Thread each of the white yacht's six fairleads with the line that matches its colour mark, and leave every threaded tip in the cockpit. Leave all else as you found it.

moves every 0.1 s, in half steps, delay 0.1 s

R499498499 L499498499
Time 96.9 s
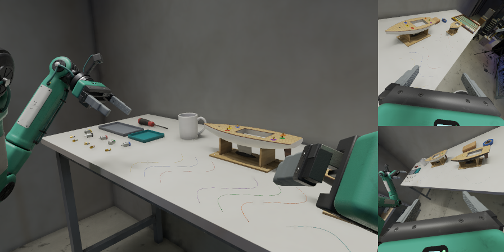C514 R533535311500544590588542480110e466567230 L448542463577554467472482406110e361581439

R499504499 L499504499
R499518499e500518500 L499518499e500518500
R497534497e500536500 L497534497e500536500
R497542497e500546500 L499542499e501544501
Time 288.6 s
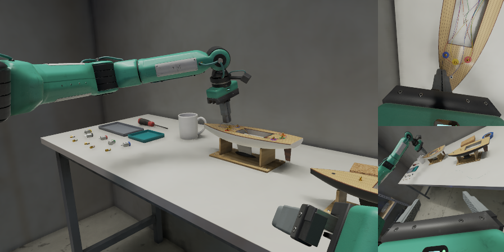C514 R533546311500544590588542480110e466578229 L532562500515598513426519435001e430518485

L504492496500522500500
L503494497500526500500
L501494499500528500500
L501494499500522500500
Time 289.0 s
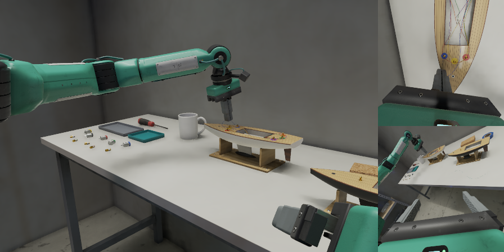C514 R533546311500544590588542480110e466578229 L533560500516598510417519448001e431517485

L500496497500514500500
hold
hold
hold
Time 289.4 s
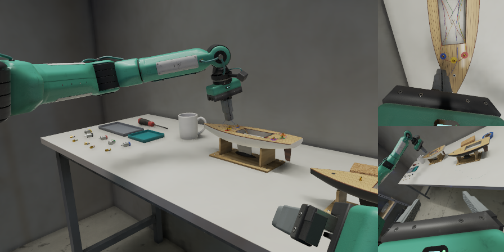C514 R533546311500544590588542480110e466578229 L534560500517598509412519456001e431517485

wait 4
L499498499496500496500
L500498497489500491500
L500498497482500490500
L500498497479500490500
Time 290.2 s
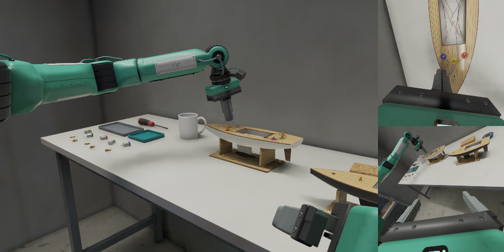C514 R533546311500544590588542480110e466578229 L534561500521598503413520455001e430518485

L501498499483500491500
L500498497489500494500
hold
L499496499499500499500
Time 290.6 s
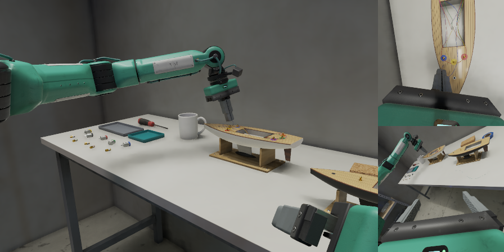C514 R533546311500544590588542480110e466578229 L534561500525596492414519453001e428518486

hold
hold
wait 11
L496498499499496499500
L496498499496490499500
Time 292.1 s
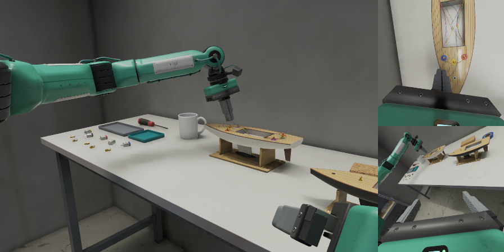C514 R533546311500544590588542480110e466578229 L534561500526596492414519452001e428518486

L494496500494484500500
L496496499493482501500
L494498497492480500500
L494498497492478500500
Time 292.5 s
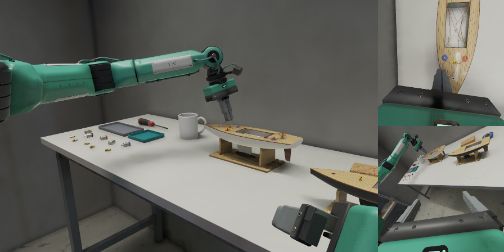C514 R533546311500544590588542480110e466578229 L534561500527596490420516442001e427518486

L493496499492476500500
L494496497492478500500
L494498497492478500500
L496498499492478500500
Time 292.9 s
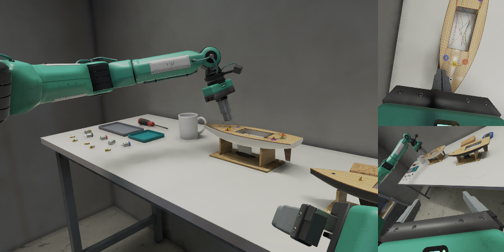C514 R533546311500544590588542480110e466578229 L533561500528595489431512428001e426518487

L496496499492478500500
L496496496492480500500
L496496496494484500500
L497496497497488500500
